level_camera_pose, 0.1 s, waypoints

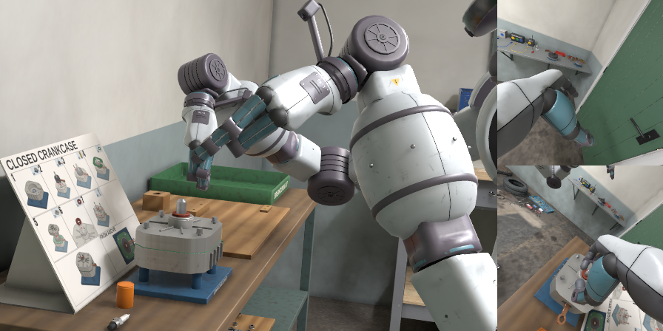R -73 331 1580, 0 100 0, -4 0 -100, 13, tips 24 34 133, 26 81 135, 8 54 93. L -34 148 998, -78 61 13, 14 -4 99, 68, tips 21 2 153, 21 -118 155, 9 -54 93. Base. Camera 1380, 1 17 99, 100 -7 0
R482583645500600500496500400013t500500500i500500500m500500500 L491537499422561513514496599068t500500500i500500500m500500500 B500500500

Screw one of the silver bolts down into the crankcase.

R482583636500600500499500400016t500494500m500500499 L491537500422561514514496599067t500499500i500501501 B501500500
